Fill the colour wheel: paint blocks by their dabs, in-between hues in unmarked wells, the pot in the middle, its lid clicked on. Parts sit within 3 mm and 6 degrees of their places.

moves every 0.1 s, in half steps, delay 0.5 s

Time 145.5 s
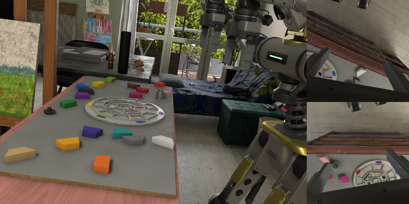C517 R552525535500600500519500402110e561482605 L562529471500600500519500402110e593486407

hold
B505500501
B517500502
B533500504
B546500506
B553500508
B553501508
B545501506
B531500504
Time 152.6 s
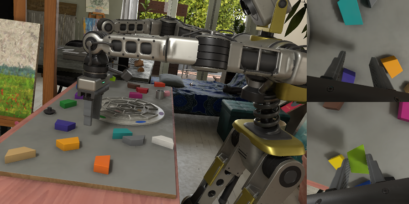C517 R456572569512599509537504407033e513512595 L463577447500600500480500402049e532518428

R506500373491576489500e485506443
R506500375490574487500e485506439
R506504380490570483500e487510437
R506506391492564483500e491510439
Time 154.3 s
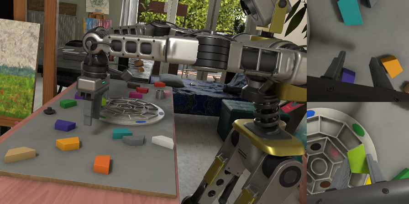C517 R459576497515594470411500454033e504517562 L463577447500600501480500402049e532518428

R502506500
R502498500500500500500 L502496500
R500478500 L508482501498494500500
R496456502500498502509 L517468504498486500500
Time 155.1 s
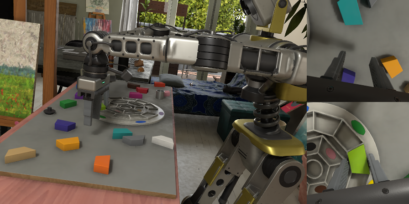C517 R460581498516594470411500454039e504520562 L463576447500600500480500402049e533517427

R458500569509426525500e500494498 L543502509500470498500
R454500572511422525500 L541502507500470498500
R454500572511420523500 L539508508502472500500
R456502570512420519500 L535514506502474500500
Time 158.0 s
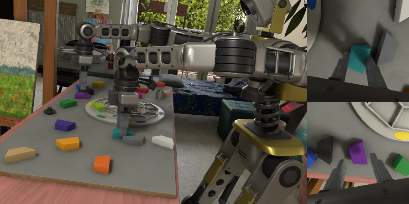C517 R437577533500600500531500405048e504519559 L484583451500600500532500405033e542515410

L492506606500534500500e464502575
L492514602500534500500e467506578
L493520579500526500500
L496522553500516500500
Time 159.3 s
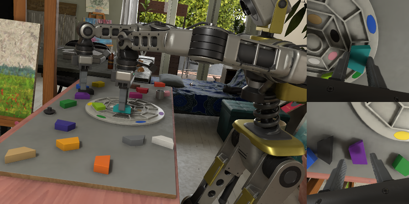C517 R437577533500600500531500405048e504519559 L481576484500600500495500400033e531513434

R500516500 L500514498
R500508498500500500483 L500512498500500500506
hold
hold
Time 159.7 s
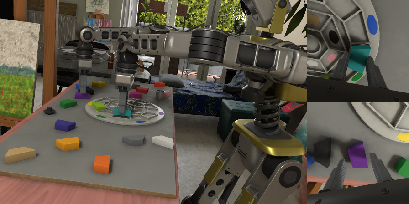C517 R437582533500600500531500405048e504522559 L481580484500600500495500400033e531515434

hold
R500496500 L500496500
R500478500 L500476500
R502454502e499470508 L500456500
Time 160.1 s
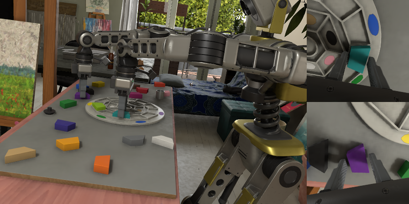C517 R437585533500600500531500405033e504523558 L481582484500600500495500400039e531516434

R510440499e501456522 L502450500
R522440497 L500458500
R534464496 L500478500
R542486495 L500492502
R538500494
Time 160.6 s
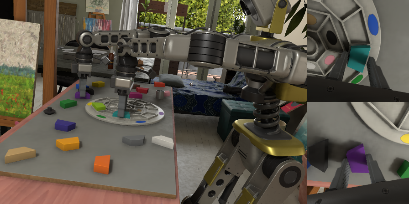C517 R436582533500600500531500405033e504521559 L480579484500600500495500400039e531514433

R526500495 L500500500
R512500499
R504500500
hold
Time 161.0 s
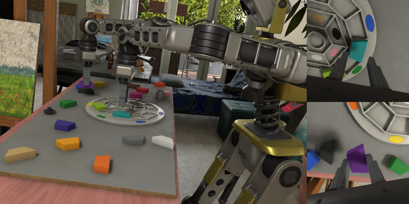C517 R442572533500600500531500405033e505513569 L481572484500600500495500400039e532511433

hold
B499500497
B499500488
B500500475
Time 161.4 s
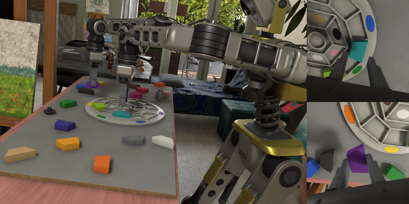C517 R447572532500600500531500405033e506512573 L481572484500600500495500400039e532511433

B501500461
R498500504 L498500504 B500500449
R500500504 B500500439
B500500432
B500500427
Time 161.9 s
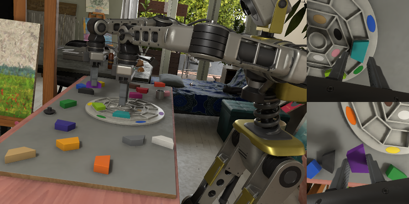C517 R448572535500600500529500404033e508512576 L480572487500600500493500400039e529511436

R500500500 B500500424
B500500424
B500500426
L500500500 B500500432
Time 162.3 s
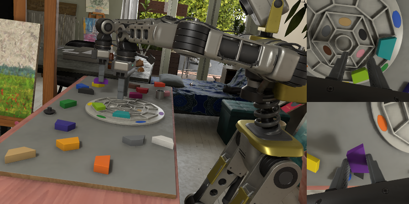C517 R454572560500600500513500401033e521512592 L478572507500600500477500403039e518511450

B500500439
B500500449
B500500461
R498500498 L500500498 B500500474
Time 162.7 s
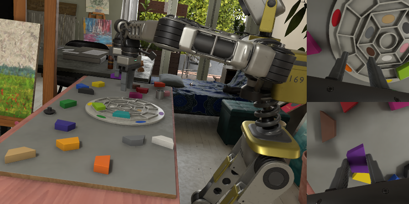C517 R469572593500600500490500400033e542512608 L481572535500600500456500410039e507511471

B500500487
R498500496 L498500496
hold
hold
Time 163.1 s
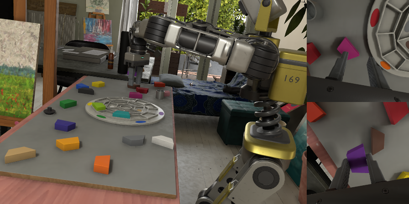C517 R485572614500600500474500404033e559512617 L487572556500600500441500419039e502511486

hold
R505500475500488500500 L489500477500498500509
R508500447500474500500 L478500450500494500500
R511498418500462500500 L465500421500490500500
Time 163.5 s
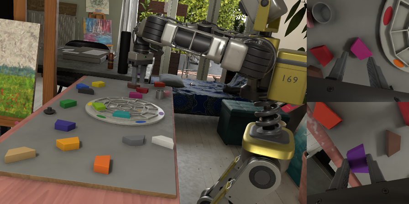C517 R489572618500600500470500405033e561512617 L489572559500600500439500421039e501511488

R515498400500454500500 L457500404500488500500
R519500387500446500500e493488491 L451500391500486500500e486490399
R519500381500444500500e488484483 L449500387500486500500
R521498381500444500500 L449500387500486500500
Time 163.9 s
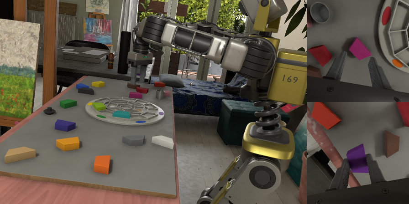C517 R489572615500600500476500403033e561512618 L487572556500600500440500420048e500511483

R521500381500444498500 L449500387500486498500
R519500383500444498500 L449500387498486498500
R519500381498444500500 L451500387498486500500
R519500381498444500500e466496452 L451500387500486500500e519500423
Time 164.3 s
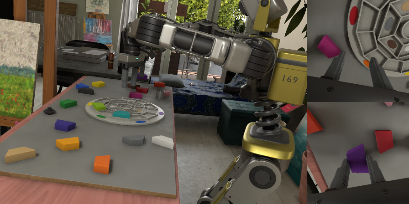C517 R493572593500600500512501401033e560509616 L478572535499600500447500415048e497510463

R519500381500442500500e463494442 L449500387500486500500
R519500381500442498500e462496434 L447500387500486500500
R519500383500444498500 L449500387498486500500
R519500383498446500500 L449498387498484500500
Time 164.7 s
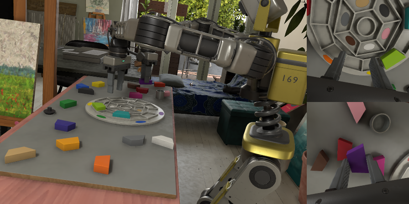C517 R497572568500600501551501414033e554509609 L467572511500600500456500410048e499512444

R519502383498444500500 L451500389500486500500
R518506389500446500500 L452508395500486500500
R517512399500452500500e481506424 L457516404498488500500
R513518422500464500500 L467522425498490500500
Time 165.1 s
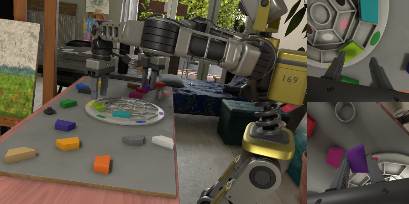C517 R501572542500600500582500443033e546508595 L456572487500600501466501406048e504513430

R510522445498474500500 L476522448
R505516471498486500500 L487514473500496502500
L495504493
hold
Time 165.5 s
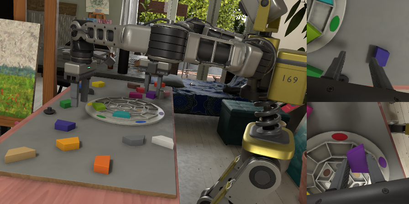C517 R505573518500600501598500480033e540511578 L446573463500600500476500403048e507515424

hold
R498512500 L498520500
R498522500 L498536500500500498500e493508509
R498524500 L498540502e495508509
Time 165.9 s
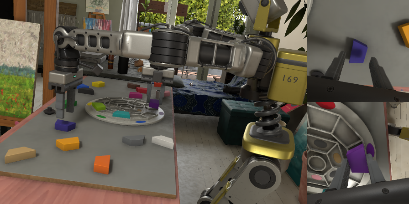C517 R507576508500600500600500496033e539513572 L442577454500600500480500402048e507517423

R500518500 L498528502e498506504
R500514500 L500516500
R500510500500500502506 L500508498500500500483
R500506500 L500504500
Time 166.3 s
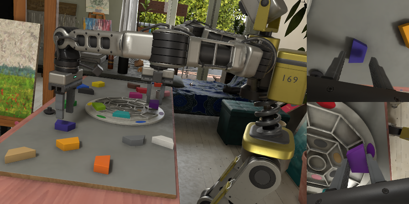C517 R507578508500600500600500496033e539514572 L442579454500600500480500402048e507518423

hold
hold
R500496500 L500498500
R500478500 L500478500
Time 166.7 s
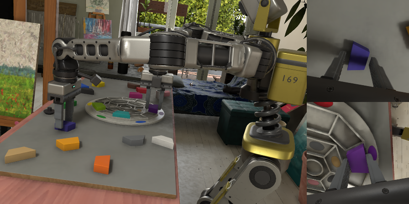C517 R507582508500600500600500496033e539516571 L442584454501600500480500402045e506519424

R498456502500502500509 L502454502500502500500
R496450515500512500500 L517440512500516500500
R489458529500522500500 L537440524500534500500
R483476548500532500500e508478533 L557462540500552500500
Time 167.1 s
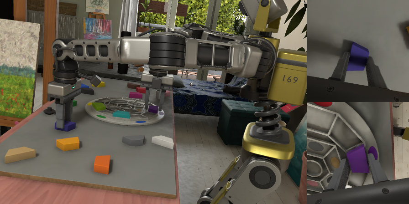C517 R507582508500600500600500496039e539516571 L442585454501600500480500402033e506519424

R479492561500542498500 L572486548500566500500
R475500567500548498500 L581500555500574500500e517498476
R472502570500550500500 L585500559500578500500e516494480
R472500572500550500500 L587500558500578498500
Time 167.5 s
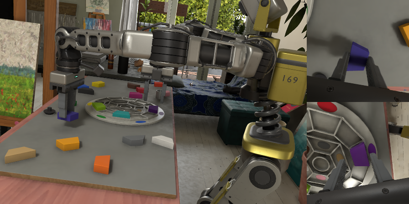C517 R505573511499600500599501487048e540511574 L445574456500600500469500405033e508515422

R474500571500550500500 L587500558500578498500
R474500571500550500500 L587502558502578498500
R474500571502550500500 L587500558502578498500
R474500571502550500500 L585500559500578498500e491490511
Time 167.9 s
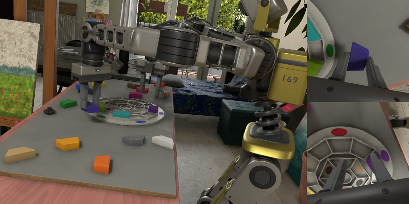C517 R500572525500600500589500455048e542509583 L462572468500600500425499434033e512514416

R474502569500548500500 L585502559500578500500
R475508567500546500500e511502525 L581506555500574500500
R477516561500542500500e508504519 L574512548500566498500
R481520546500534502500 L557520538502552498500
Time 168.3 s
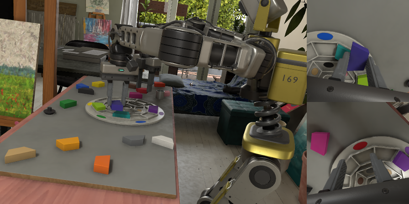C517 R495572540500600500567500426048e544510592 L480572480500600500401500486033e513515416

R488522532500522502500 L539522528502536498500
R494516517500512500500 L520514514500518498500
L506504503500506500500
L500500500
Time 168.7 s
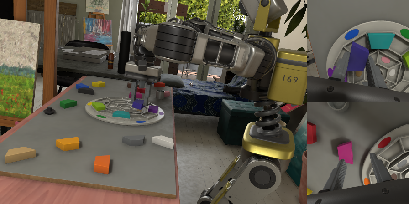C517 R489574554500600500538500407048e546510597 L498573492500600499408500539033e509513421

hold
hold
hold
R500518498 L500512500
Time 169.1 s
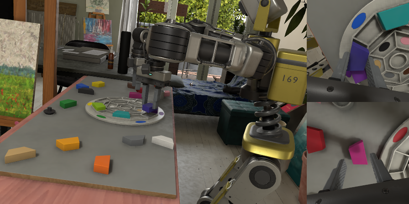C517 R487577559500600500527500404048e547512598 L503576496500600500416500555033e507514424

R500534498 L500524500
R500538500 L498526500
R500528500 L498518500
R500516500 L500514500
R500510500502500500483 L500512500500500500506
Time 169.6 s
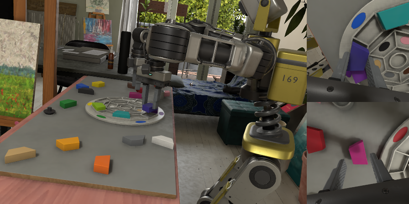C517 R487577559500600500527500404048e547513598 L503576496500600500416500554033e507514424

hold
hold
hold
R500496500 L500496500
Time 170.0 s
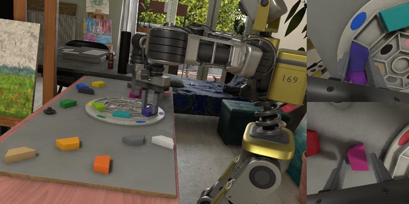C517 R487584558500600500527500404048e546516598 L503581496500600500416500554033e506516424

R500476500 L500476500
R502454498500496500500 L498456496500500500509
R505440489500484500500e504464498 L486450480500502500500
R509442477500470500500 L471458459500506500500
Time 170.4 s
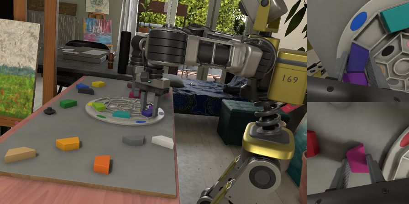C517 R487585558500600500527500404033e546516598 L503582496500600500416500554039e506517425

R516464464500454500500 L454476435500512500500
R521488453500440500500 L440494418500514500500e546506440
R520498449500432500500 L433502407500514500500
R522500447500430498500 L431500403500516500500
